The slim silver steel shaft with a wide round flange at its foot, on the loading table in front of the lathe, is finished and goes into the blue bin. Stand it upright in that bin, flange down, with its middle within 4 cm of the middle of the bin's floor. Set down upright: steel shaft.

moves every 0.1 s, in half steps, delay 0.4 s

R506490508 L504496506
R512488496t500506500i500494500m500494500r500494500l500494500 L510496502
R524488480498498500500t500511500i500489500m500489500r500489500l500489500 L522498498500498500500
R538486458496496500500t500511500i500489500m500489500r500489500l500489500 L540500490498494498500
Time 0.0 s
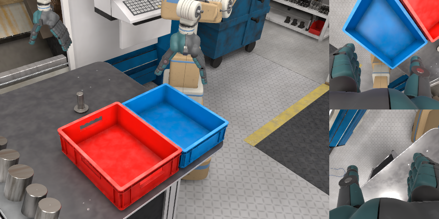C537 R360704653501600500600499496157t500404681i543593684m514593684r486593684l457593684e400592711 L528673545500600500400500504156t500597680i543407683m514407683r486407683l457407683e570626615

R550484440494494500500t500510499i500489500m500489500r500489500l500489500 L558500482498490498500
R558482426490492500500t500509499i500489500m500489500r500489500l500489500 L568498478498488498500
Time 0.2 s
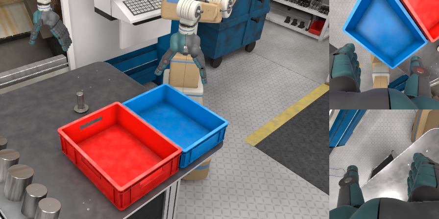C537 R360704652501600500600499496157t500404681i543593684m514593684r486593684l457593684e400592711 L528673545500600500400500504156t500597680i543407683m514407683r486407683l457407683e570626615

R560482422490490500500t500510499i500490499m500490499r500490499l500490499 L572498476500488498500
R560484422488490498500t500510499i500490499m500490499r500490499l500490499 L570498480500490496500
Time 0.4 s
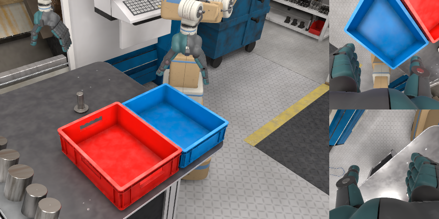C537 R363704649501600500600499497148t500411682i543585684m514585684r486585684l457585684e400593711 L530673544500600500400500502156t500597680i543407683m514407683r486407683l457407683e571626615

R560486420488488498500t500510500i500489500m500489500r500489500l500489500 L570498482498490496500
R560486420488488498500t500511500i500488500m500488500r500488500l500488500 L570498484498490496500
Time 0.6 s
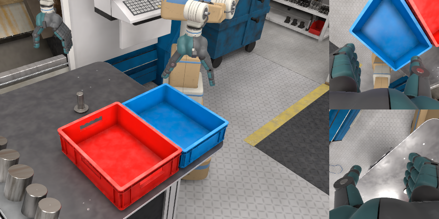C537 R368703640501600497600499500136t500417681i543578684m514578684r486578684l457578684e400597711 L537673541501600499400501498156t500597680i543407683m514407683r486407683l457407683e574627614

R560486420488488498500t500511500i500488500m500488500r500488500l500488500 L572498484498488496500
R560486420486488498500t500511500i500495500m500495500r500495500l500495500 L572496486498488496500
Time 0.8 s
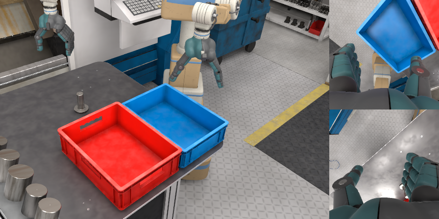C537 R375701631501600494600499504124t500422681i543572684m514572684r486572684l457572684e399602710 L544674537502600499400502494156t500597680i543407683m514407683r486407683l457407683e578627612

R560486420486488498500t500500499i500499500m500499500r500499500l500499500 L574496488498490496500
R558488420486488500500t500506500i500497500m500497500r500497500l500497500 L574496490498490496500
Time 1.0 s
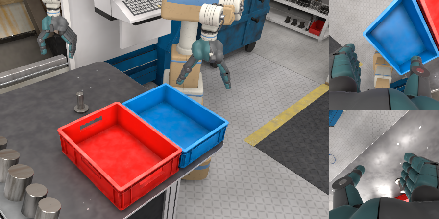C537 R381700622502599490600499509112t500428681i543565684m514565684r486565684l457565684e399610708 L551674535503600499401503490156t500597680i543407683m514407683r486407683l457407683e581627611

R560488418488488500500t500502500i500498500m500498500r500498500l500498500 L572496490500488496500
R560490418488488498500t500505500 L572496492500488496500
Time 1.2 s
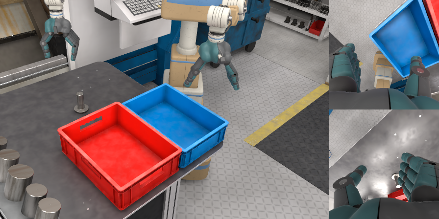C537 R387699612504599486599498513099t500434681i543558683m514558684r486558684l457558683e400618705 L559674532505600498401505485156t500597680i543407683m514407683r486407683l457407683e585627610

R558496418488488498500t500505500i500498500m500498500r500498500l500498500 L574494492498490496500
R556506424490490500500t500513500i500494500m500494500r500494500l500494500 L574496496498490496500
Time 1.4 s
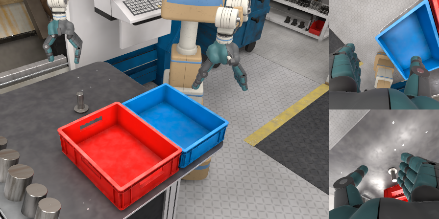C537 R393698603505598481598498518096t500436680i543558684m514558684r486558684l457558684e401625700 L567674530506600498402506482156t500597680i543407683m514407683r486407683l457407683e589628609

R552514432492494500500t500502500i500499500m500499500r500499500l500499500 L574492498498488496500
R538524450494496500500i500501500m500501500r500501500l500501500 L562492500500490496500
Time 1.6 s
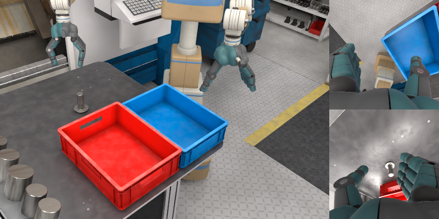C537 R400697593506597477597499522093t500438680i543556684m514556684r486556684l457556684e404633694 L574674528508600498403507477156t500597680i543407683m514407683r486407683l457407683e593627608

R524532470494496500500 L544494502500494496500
R510526490 L524494504
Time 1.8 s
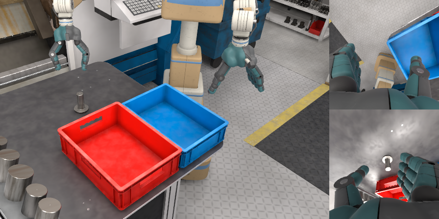C537 R405697584508596474596499527089t500440680i543555684m514555684r486555684l457555684e408640687 L582674527509600498404508474156t500597680i543407683m514407683r486407683l457407683e597627608

R502512502i500501500m500501500r500501500l500501500 L510496508
hold
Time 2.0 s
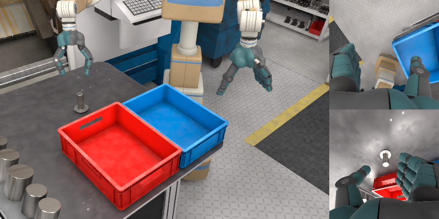C537 R411699576509596472596500529083t500444681i543553684m514553684r486553684l457553684e413647679 L590673526511599498405509469156t500597680i543407683m514407683r486407683l457407683e601628607

hold
R502494502
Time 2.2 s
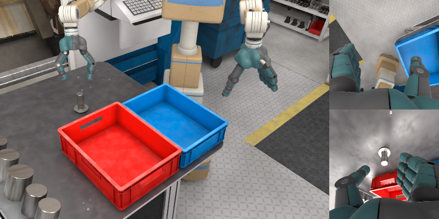C537 R413703573509595471595500530086t500443680i543554684m514554684r486554684l457554684e416651676 L594673525512599498406510468156t500597680i543407683m514407683r486407683l457407683e603627607

hold
R502494502
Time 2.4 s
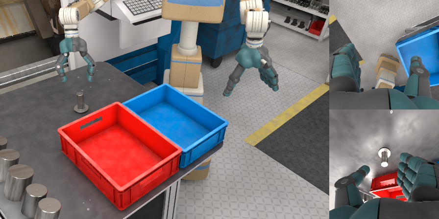C537 R413704573509595471595500530087t500442680i543555684m514555684r486555684l457555684e417652676 L594673525512599498406511468156t500597680i543407683m514407683r486407683l457407683e603627607

R502492504
R502490506
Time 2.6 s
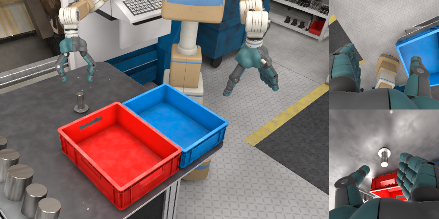C537 R413704573509595470595500530087t500442680i543555684m514555684r486555684l457555684e417652676 L594673526512599498406511468156t500597680i543407683m514407683r486407683l457407683e603627607

hold
hold
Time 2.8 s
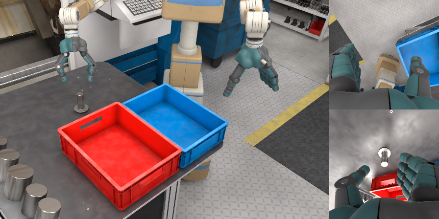C537 R413704573509595470595500530087t500442680i543555684m514555684r486555684l457555684e417652676 L594673525512599498406511468156t500597680i543407683m514407683r486407683l457407683e603627607

hold
R506510494t500503500i500497500m500497500r500497500l500497500
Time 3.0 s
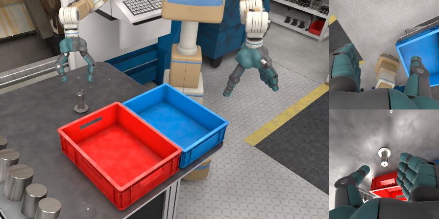C537 R413704573509595470595500530087t500442680i543555684m514555684r486555684l457555684e417652676 L594673525512599498406511468156t500597680i543407683m514407683r486407683l457407683e603627607

R510526486t500509500i500491500m500491500r500491500l500491500
R512536484t500512500i500488500m500488500r500488500l500488500
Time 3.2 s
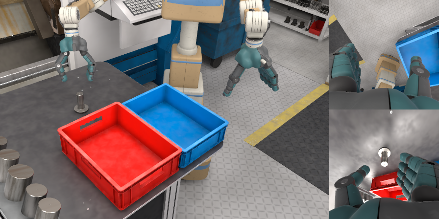C537 R413704574509595470595500530087t500442680i543555684m514555684r486555684l457555684e416651676 L594673525512599498406511468156t500597680i543407683m514407683r486407683l457407683e603627607

R510536486t500512500i500488500m500488500r500488500l500488500
R508536488t500512500i500488500m500488500r500488500l500488500
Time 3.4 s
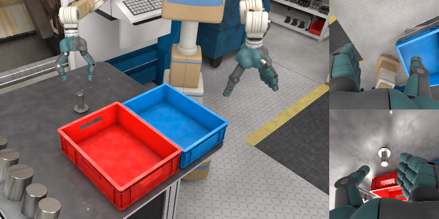C537 R413704573509595470595500530087t500442680i543555684m514555684r486555684l457555684e416651676 L594673525512599498406511468156t500597680i543407683m514407683r486407683l457407683e603627607

R508534490t500512500i500495500m500495500r500495500l500495500
R508532492t500505500i500495500m500495500r500495500l500495500
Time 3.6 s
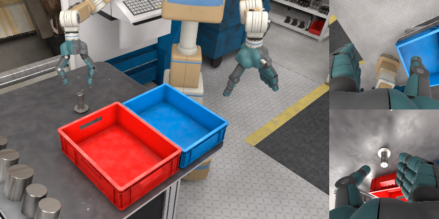C537 R414708571509595470595500530078t500446680i543550684m514550684r486550684l457550684e419654674 L594673525512599498406511468156t500597680i543407683m514407683r486407683l457407683e603627607

R504528492t500505500i500496500m500496500r500496500l500496500
R504524494i500498500m500498500r500498500l500498500
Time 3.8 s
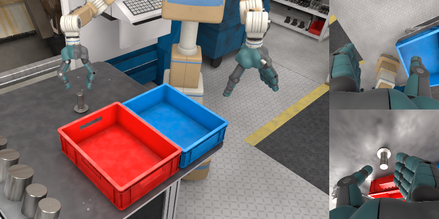C537 R414712569509595471595500530065t500452681i543542684m514542684r486542684l457542684e421656672 L594673525512599498406511468156t500597680i543407683m514407683r486407683l457407683e603627607

R504520496t500509498i500496499m500496499r500496499l500496499
R506516496t500502500i500499500m500499500r500499500l500499500
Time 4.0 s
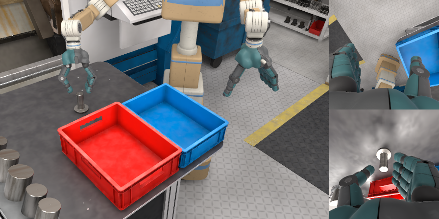C537 R415717568509595471595500530055t500458681i543538684m514538684r486538684l457538684e424658671 L594673525512599498406511468156t500597680i543407683m514407683r486407683l457407683e603627607

R504514496t500506498i500496499m500496499r500496499l500496499
R502510498t500499500i500500501m500500501r500500501l500500501
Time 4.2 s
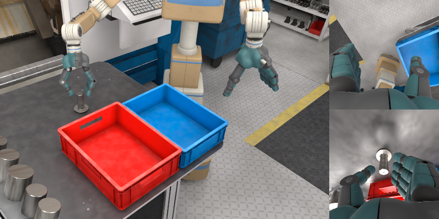C537 R415720567509595470595500530051t500460681i543536684m514536684r486536684l457536684e426660669 L594673525512599498406511468156t500597680i543407683m514407683r486407683l457407683e603627607

R504508500i500501500m500501500r500501500l500501500
Rt500498501i500501500m500501500r500501500l500501500
